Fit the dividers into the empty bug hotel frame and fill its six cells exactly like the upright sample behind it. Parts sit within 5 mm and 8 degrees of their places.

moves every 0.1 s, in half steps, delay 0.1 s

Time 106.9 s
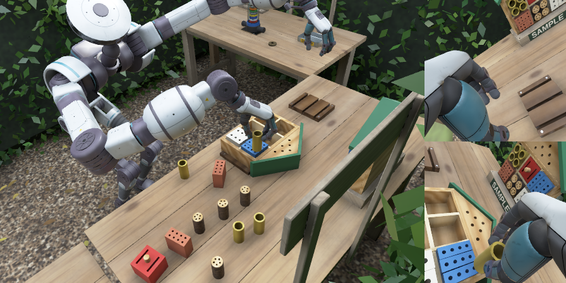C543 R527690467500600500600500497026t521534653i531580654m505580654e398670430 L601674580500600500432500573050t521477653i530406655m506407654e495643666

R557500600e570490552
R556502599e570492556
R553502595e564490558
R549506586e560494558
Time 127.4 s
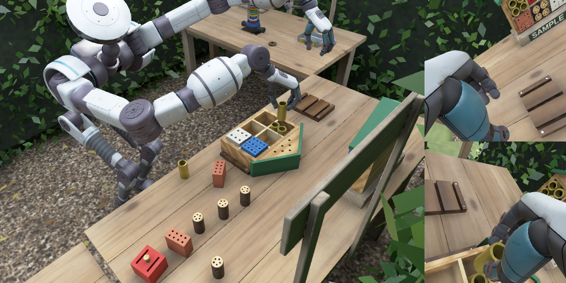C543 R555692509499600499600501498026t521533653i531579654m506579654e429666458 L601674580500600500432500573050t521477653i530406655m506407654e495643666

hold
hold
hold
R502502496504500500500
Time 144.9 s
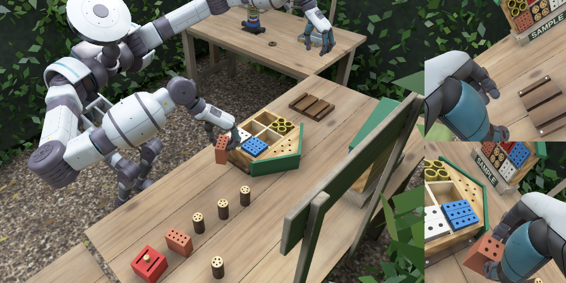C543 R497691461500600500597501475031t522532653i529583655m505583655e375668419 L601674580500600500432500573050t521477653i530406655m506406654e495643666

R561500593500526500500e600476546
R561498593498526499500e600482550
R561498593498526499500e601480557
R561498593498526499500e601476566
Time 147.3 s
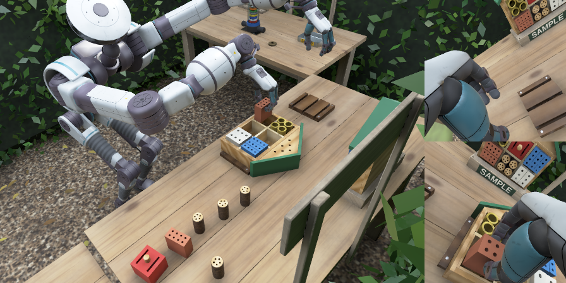C543 R538702521499600499570500428031t521532653i529583655m506583655e434663465 L601674580500600500432500573050t521477653i530406655m506406654e495643666

R496540503e498518495
R498542504e498524495
R499532502e501520498
R500518500e502510501
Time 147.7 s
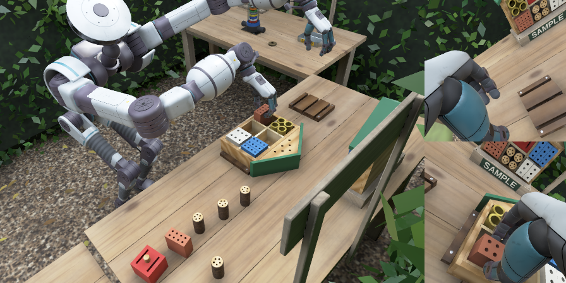C543 R538710521499600499570500428031t521532653i529583655m506583655e434667464 L601674580500600500432500573050t521477653i530406655m506406654e495643666

hold
hold
hold
hold
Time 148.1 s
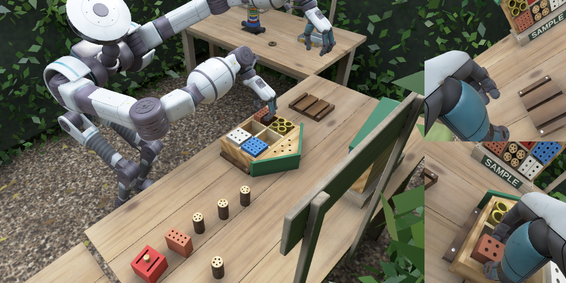C543 R538712521498600499570500428031t521532653i529583655m506583655e434668464 L601674580500600500432500573050t521477653i530406655m506406654e495643666

R500500500t501517496i500488497m500494498
R500498500t500506499i500496499m500498499
Rt500499500i500501500m500501500
hold
Ri500501500m500501500
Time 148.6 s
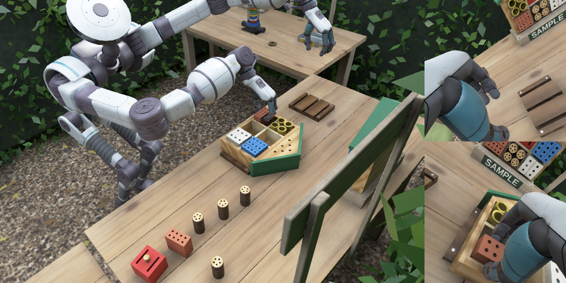C543 R538712521498600499570500428034t521530653i529584655m506584655e434668464 L601674580500600500432500573050t521477653i530406655m506406654e495643666

R499494502t500500499m500501500
R500484500t500497500i500503500m500503500
R497470496t500498500i500502500m500502500
R490462485t500496501i500505500m500504500
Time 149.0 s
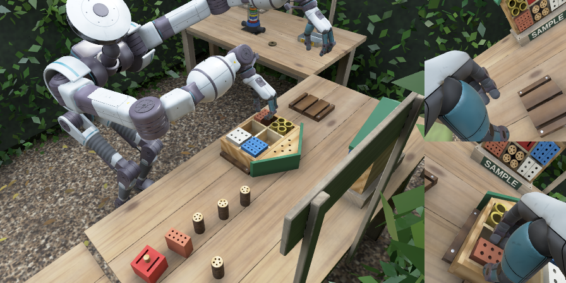C543 R538710521499600499570500428038t521529653i529586655m506587655e434668464 L601674580500600500432500573050t521477653i530406655m506406654e495643666

R483462468t500494500i500507500m500506500e479476475
R468474442500498500500t500491500i500509500m500509500e460486448
R455488419t500489500i500510500m500510500e442500427
R448500403502496501500t500489500i500510500m500511500e430508419
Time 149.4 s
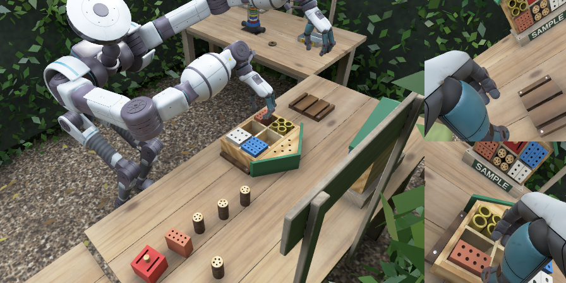C543 R531703510499600499570500429057t521519653i529597655m506597655e426664454 L601675580500600500432500573050t521477653i530406655m506407654e495644666

R447500401502494501500t500489500i500511500m500511500e423506419
R446500402500494500500t500490500i500510500m500510500e422504426
R446502402500494500500e418510428
R446500402500494500500e416510433
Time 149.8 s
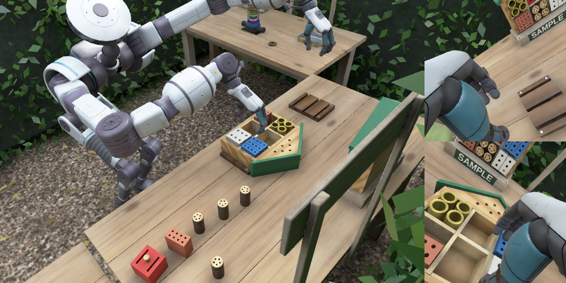C543 R521703492499600499573500432080t521508653i530608655m506608655e413665442 L601674580500600500432500573050t521477653i530406655m506406654e495643666

R444502401502494501500e416508441
R446500402502494501500e413508443
R446502402500494500500e413508450
R447498401499494502500
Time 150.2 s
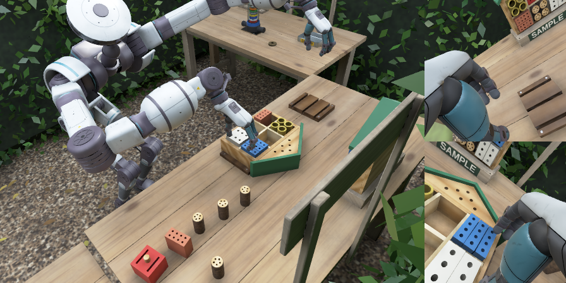C543 R508704468499600500577500436084t521506653i530610655m506610655e390668426 L601675580500600500432500573050t521477653i530406655m506407654e495644666

R446496402500494500500
R444504401502496501500
R447502401500496500500e411508467
R446500402500494500500e412502473
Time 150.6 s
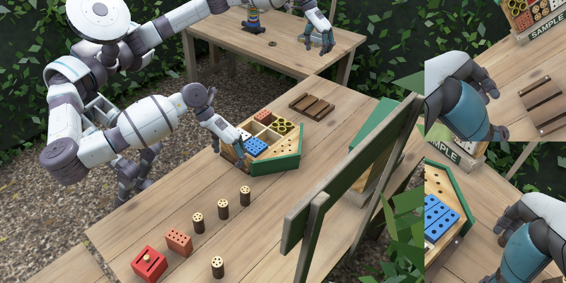C543 R496704447500600500579500439084t521506653i530610655m506610655e371670418 L601674580500600500432500573050t521477653i530406655m506406654e495643666

R445500404500494500500e410506476
R446498402500494500500e415506481
R444500401500494500500e417508485
R444502401500494500500e424508488
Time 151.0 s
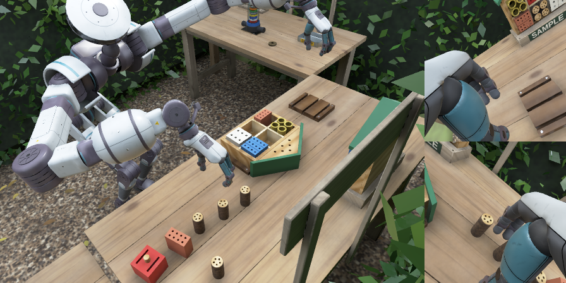C543 R486704429500600500582500442084t521506653i530610655m506610655e357671414 L600674580500600500432500573050t521477653i530406655m506406654e495643666

R447502401500494500500e427504492
R446502402500494500500
R446500402500496500500
R444504401502496501500
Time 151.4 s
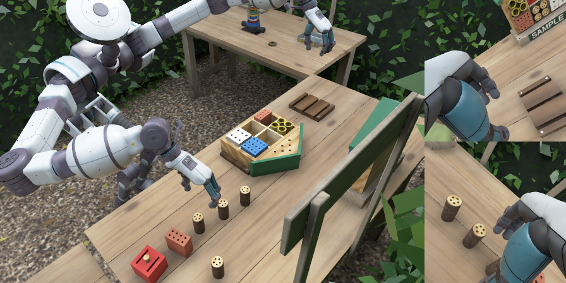C543 R474704408500600500584500446084t521506653i530610655m506610655e341673413 L601674580500600500432500573050t521477653i530406655m506406654e495643666

R446504402500494500500
R448510408e452502501
R454514418500498500500e461500501
R466512438
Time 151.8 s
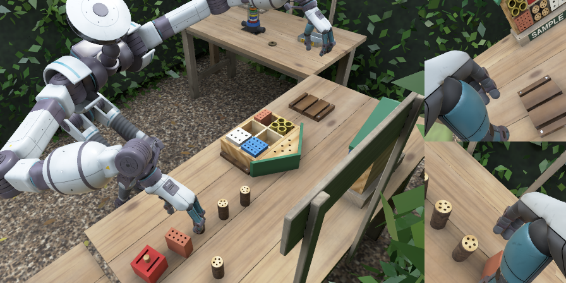C543 R463705388500600500586500449084t521506653i529610655m506610655e329674413 L601674580500600500432500573050t521477653i530406655m506406654e495643666

R477512458
R491506479
R497502494
hold
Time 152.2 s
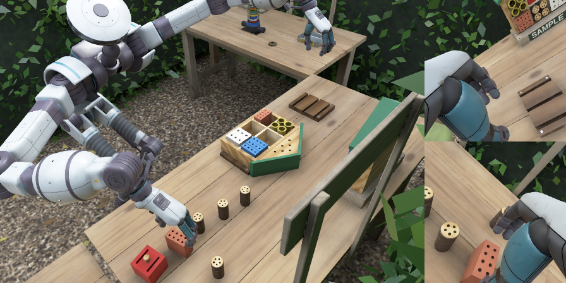C543 R458707380500600501586500449084t521506653i529610655m506610655e325675413 L601674580500600500432500573050t521477653i530406655m506406654e495644666

hold
R500520500
R500538500
R500548500
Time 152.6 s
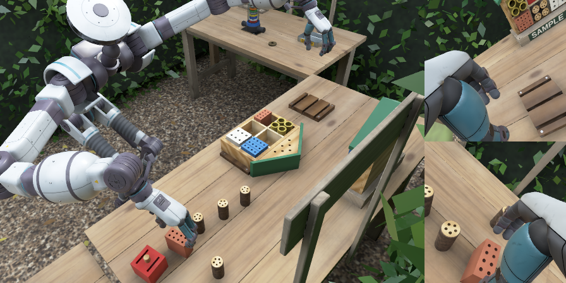C543 R458711381500600501586501449084t521506653i529610655m506610655e324676413 L601674580500600500432500573050t521477653i530406655m506406654e495644666

R500542500t500501500m500498500
R500528500t500505500i500497500m500495500
R500510500
R500502500t500504500i500497500m500495500
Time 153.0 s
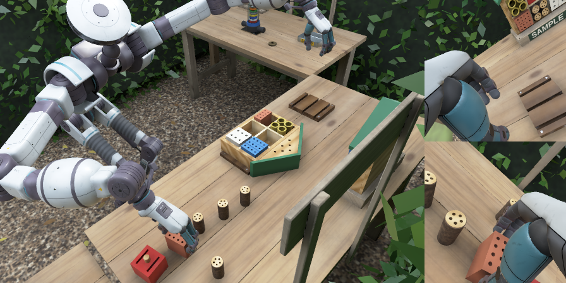C543 R458717380500600500586500449079t521508653i529608655m506607655e324678413 L601674580500600500432500573050t521477653i530406655m506406654e495644666

R500502500t500504500i500497500m500495500
R500502500i500497500m500495500
Rt500504500i500496500m500499500
Rt500499500i500496500
Ri500496500
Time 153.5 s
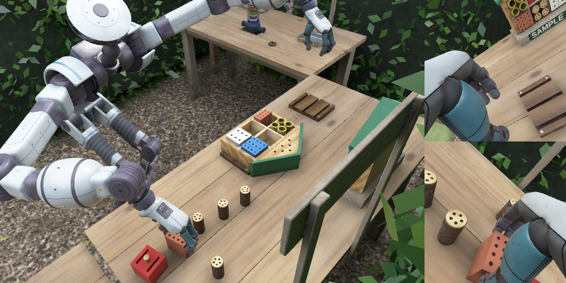C543 R458717380500600500586500449072t521512653i529604655m506603655e324678413 L601674580500600500432500573050t521477653i530406655m506406654e495644666

Rt500501500i501500500
R500498500t501510500i500495500m500496499
R500484500t501519499i500489499m500493499
R500464500t501525497i500485498m500491498
R500434500e507480499
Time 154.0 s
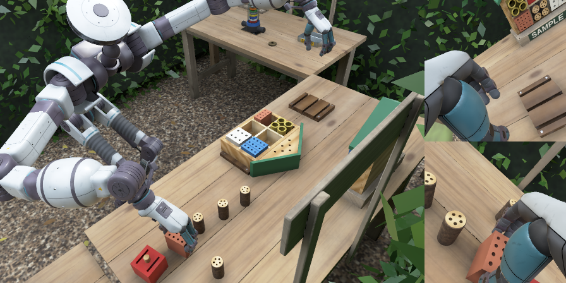C543 R458716380500600501586500449068t521513654i530601655m506602655e324678413 L601674580500600500432500573050t521477653i530406655m506406654e495644666

R501410503t501525497i500484498m500490498e512470500
R506400510t501524497
R513412523500498500500
R531436547500492500500
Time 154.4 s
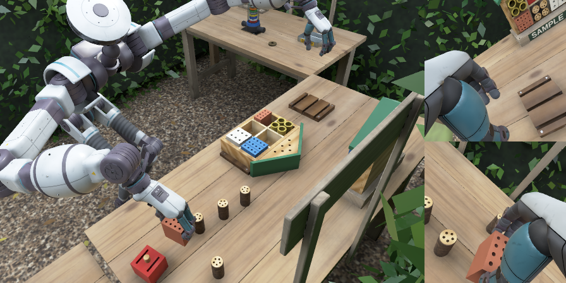C543 R459698382500600501586500449068t521514653i530601655m506602655e326673413 L600674580500600500432500573050t521477653i530406655m506406654e495643666

R546458571500488500500
R555480587499480502500e546488500
R558494593499474502500e547490501
R559498596500472500500e549494502
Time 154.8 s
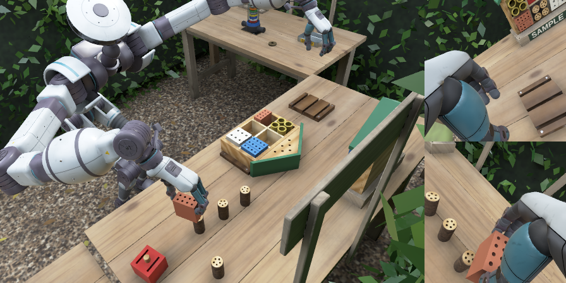C543 R469690397500600500591500460068t521514653i530601655m506602655e334670413 L601674580500600500432500573050t521477653i530406655m506406654e495643666

R557498595501470498500e551496503
R558498593501470498500
R558500593500472500500
R559500596502472501500
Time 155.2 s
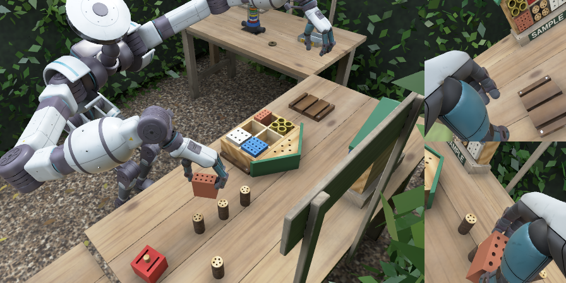C543 R482691417500600499598500480068t521514653i530601655m506602655e345670413 L601674580500600500432500573050t521477653i530406655m506406654e495643666

R559496596502470501500e565494510
R558496593501470498500e564492512
R558496593501472498500e569498515
R557500595500472500500e576502519
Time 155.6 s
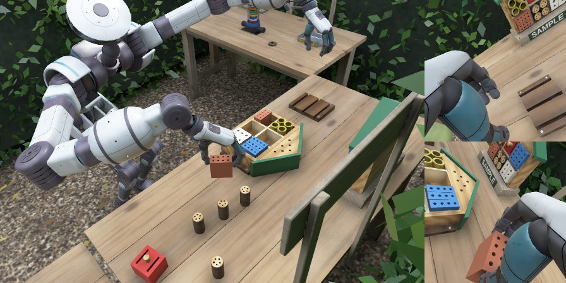C543 R495690437500600500600500502068t521514653i530601655m506602655e360669415 L601674580500600500432500573050t521477653i530406655m506406654e495643666

R557500595500470500500e573500521
R560498594501470498500e577498526
R558496593501472498500e579500530
R557498595500472500500e578502533
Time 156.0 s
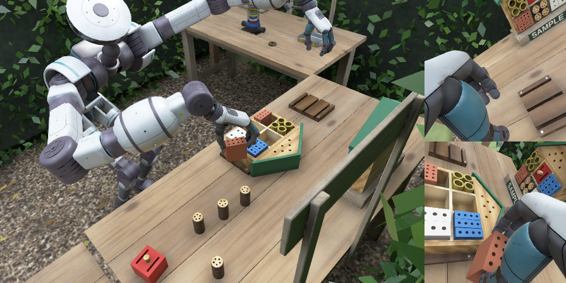C543 R507691457500600500597500524068t521514653i530601655m506602655e376669420 L601674580500600500432500573050t521477653i530406655m506406654e495643666

R557498595500470500500e582502538
R559498596501470498500e580500541
R558500593501472498500e578502545
R558496593500472500500e583498552
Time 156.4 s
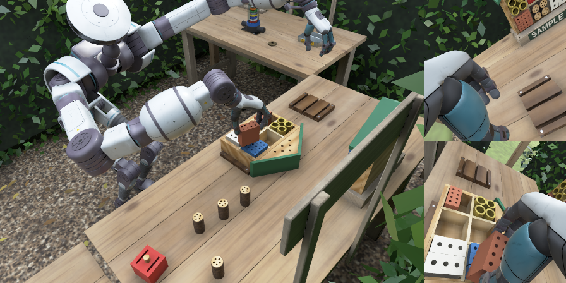C543 R520691477500600500590500544068t521514653i530601655m506602655e394669427 L601675580500600500432500573050t521477653i530406655m506406654e495644666

R557500595500470500500e580502557
R557500595500472500500e580502562
R558496593501474498500e580498566
R554504589500478500500e571502566
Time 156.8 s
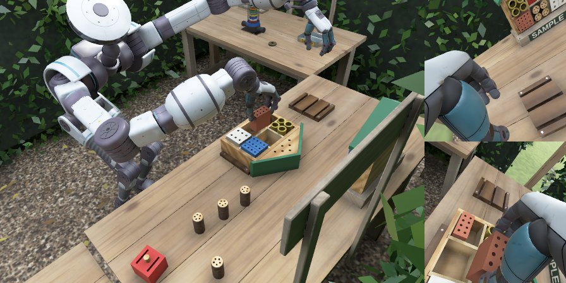C543 R533691497499600500578501562068t521514653i530601655m506602655e412669440 L601674580500600500432500573050t521477653i530406655m506406654e495643666

R551504582501486498500e561498560
R536506563501492498500e543498546
R524504540
R511498517
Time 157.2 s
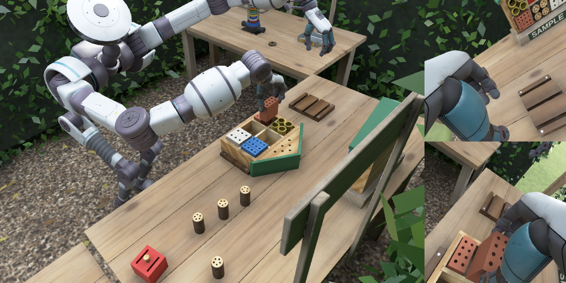C543 R543692513499600500572500570068t521514653i530601655m506602655e425669452 L601674580500600500432500573050t521477653i530406655m506406654e495644666

R502500505
hold
hold
R503506499498500499500
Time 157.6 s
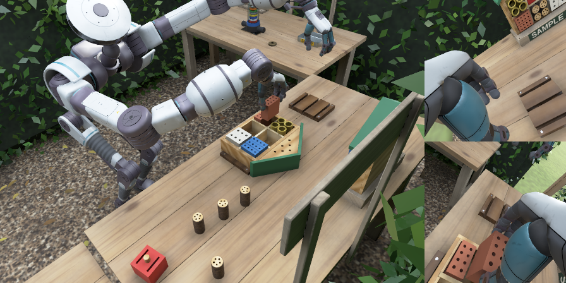C543 R544692514500600500572500569068t521514653i530601655m506602655e427669454 L601674580500600500432500573050t521477653i530406655m506406654e495643666

R504512497497500501500
R503518499
R500518500
R497520501
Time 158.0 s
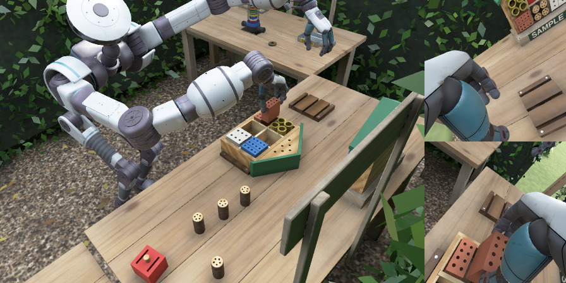C543 R544696514500600499572501569068t521514653i530601655m506602655e427671454 L601674580500600500432500573050t521477653i530406655m506406654e495643666

R496518503
R495520504
R498524504
R500530500
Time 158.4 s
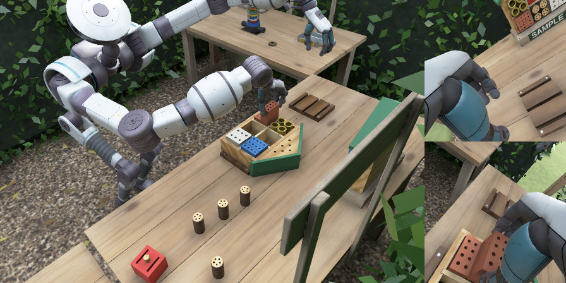C543 R544700514500600499572501569068t521514653i530601655m506602655e426673454 L601674580500600500432500573050t521477653i530406655m506406654e495643666

R500534500e496514495
R500538500e494514494
R500538500
R500530500
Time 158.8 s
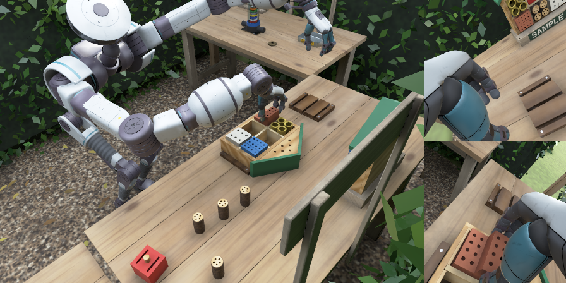C543 R544708514500600499572501569068t521514653i530601655m506602655e426677453 L601674580500600500432500573050t521477653i530406655m506406654e495643666

R498518499
R498506499
hold
hold
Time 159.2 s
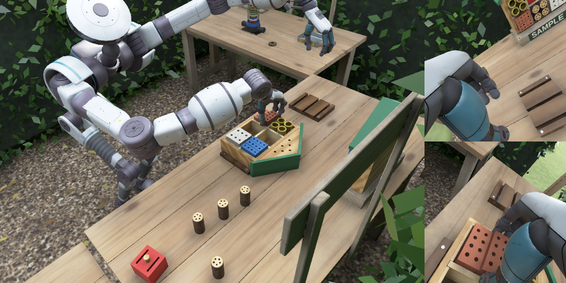C543 R544712514500600499572501569068t521514653i530601655m506602655e425679452 L601674580500600500432500573050t521477653i530406655m506406654e495643666

hold
Rt502518498i499488499m501493499
Rt500506500i500496500m500497500
Rt500499500i500501500m500501500
hold
R500496500i500501500m500501500
R500494500t499500500i500501500m500501500
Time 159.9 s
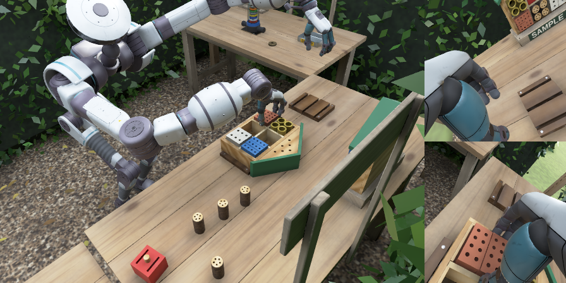C543 R544712514500600499572501569072t521511653i530603655m506603655e425679452 L601674580500600500432500573050t521477653i530406655m506406654e495643666

R499482502t500498500i500503500m500503500
R498470499t500500499i500499500m500498500
R492462485t501500500i500494500m500494500
R483466464500502500500i500490500m500490500
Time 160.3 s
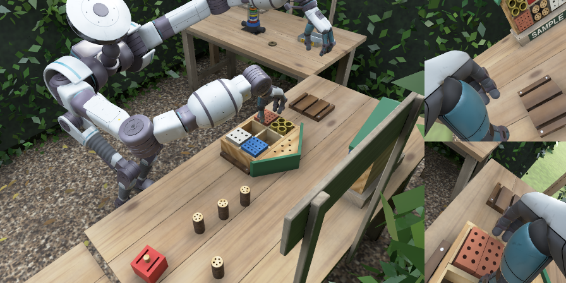C543 R543706513500600499572501569071t521511653i530602655m506602655e425677452 L601674580500600500432500573050t521477653i530406655m506406654e495643666

R470478434500504500500t500502500i500494500m500498500e461488458
R459492412500506500500t500512499i500497499m500499499e446498445
R453500399500508500500t500501500i500499500m500498500e435506440
R451502398502508501500t500501500i500496500m500495500e436504442
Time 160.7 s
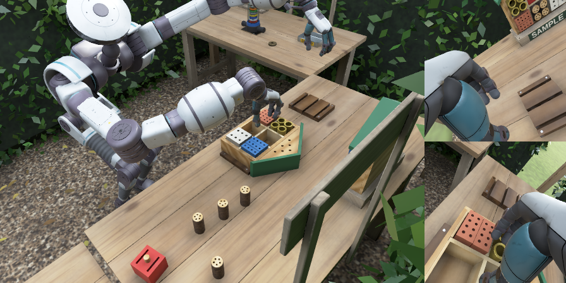C543 R536703499500600499574501567059t522517653i530595654m506598654e418676445 L601674580500600500432500573050t521477653i530406655m506406654e495643666

R451502398502508501500t500502500
R452502396500508500500t500506500m500497500
R452500396499508502500m500498500e437502457
R451500398501510503500t500505500e435500460
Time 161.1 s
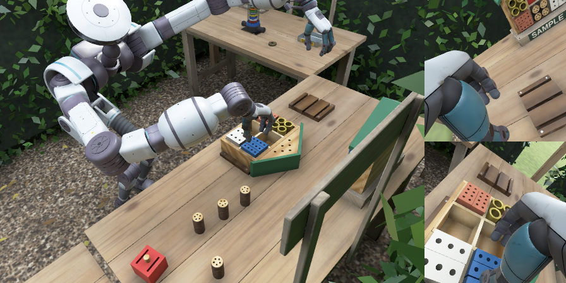C543 R524704475500600499579500562052t522520653i530592654m506592654e400678431 L601674580500600500432500573050t521477653i530406655m506406654e495644666

R453500399500510500500t500501500e436502463
R451502398500508500500t500508499i500494499m500497499e437506466
R451502398500508500500t500501500i500499500m499500500e438504468
R451500398499508502500t500502500m500499500e442502473
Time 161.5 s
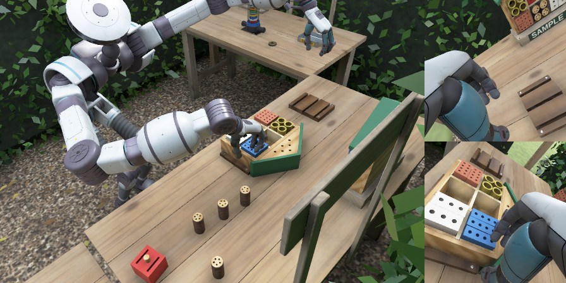C543 R515704456501600500582500557044t522525653i530589654m506590654e389679425 L601674580500600500432500573050t521477653i530406655m506406654e495643666

R451500398499510502500i500503501m500501501e443500476
R453502399500510500500m500501500e448502478
R453502399500508500500i500501500e449502481
R453506399500508500500e452502483
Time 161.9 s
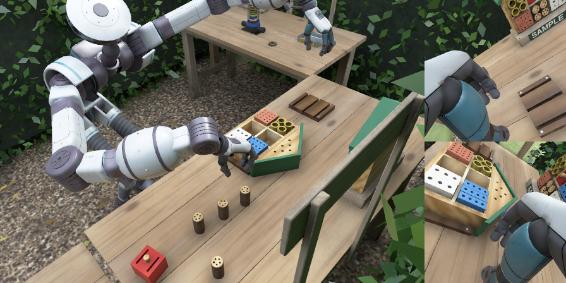C543 R504704434501600500586499551046t522525653i530591655m506591654e377679420 L601674580500600500432500573050t521477653i530406655m506406654e495643666

R453510402500508500500e456504485
R458512411499506502500e465504490
R468512433e476502494
R478508456
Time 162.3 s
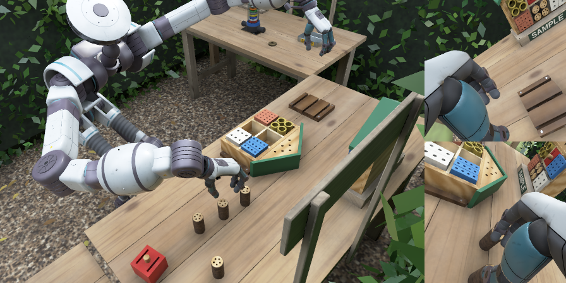C543 R495706414501600500588500547047t522525653i530591655m506592654e367680417 L601674580500600500432500573050t521477653i530406655m506406654e495643666

R490506481
R497500494
hold
hold
R500518500
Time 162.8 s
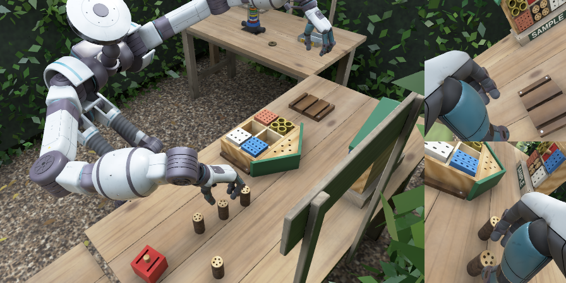C543 R492707410500600500588500547047t522525653i530591655m506592654e365680416 L601674580500600500432500573050t521477653i530406655m506406654e495643666

R501538498
R501548498
R502544501t500501500i500498500m500499500
R499528502t500504500i500495500m500495500
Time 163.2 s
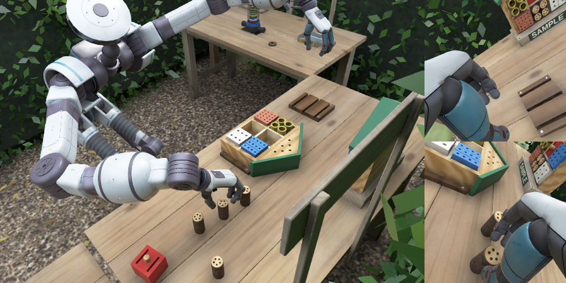C543 R493713410500600499588500547047t522525653i530591655m506592654e364683416 L601674580500600500432500573050t521477653i530406655m506406654e495643666

R499512502i500495500
R500500500501502498500t500504500i500495500m500495500
Rt500503500i500495500m500495500
R500502500500500500500t499503500i500495500m500495500
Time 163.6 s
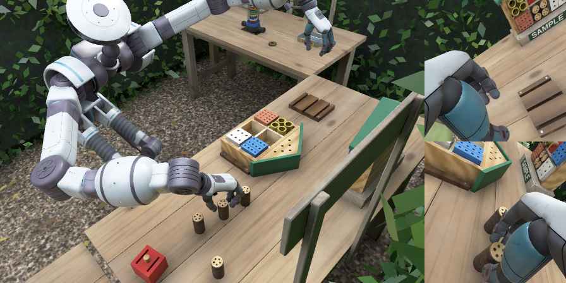C543 R493717410501600500589499546036t522529653i530585655m506586654e363685416 L601674580500600500432500573050t521477653i530406655m506406654e495643666

Rt499503500i500495500m500495500
Rt500503500i500495500m500495500
Rt500499500i500501500m500495500
Rt500504499i500497499m500499499
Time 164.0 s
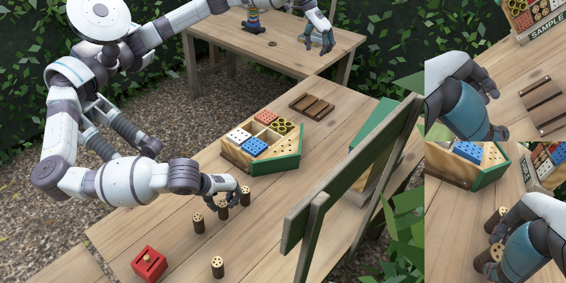C543 R493717410501600500589500547030t521531653i530581655m506581654e363685416 L601674580500600500432500573050t521477653i530406655m506406654e495643666

R501500498t501514497i500491497m500498498
R500486500t501518496i500489497m500497498
R500466500e507480499
R500436500i499489497m501495498e509468500
